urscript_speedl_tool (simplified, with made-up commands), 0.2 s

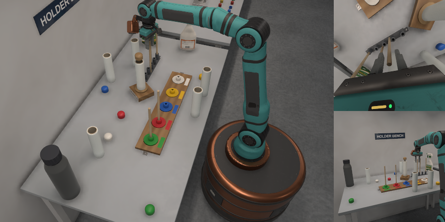R -89 946 1348, 0 100 0, -57 0 -82, 31. Base. Camera 1145, 1 74 67, 100 -1 0

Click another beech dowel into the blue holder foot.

speedl(in_tool([0.000, 0.000, 0.000, -0.01, 0.01, 0.00]), a=5)
rq_move(255)
set_base([0.000, 0.000, 0.00])
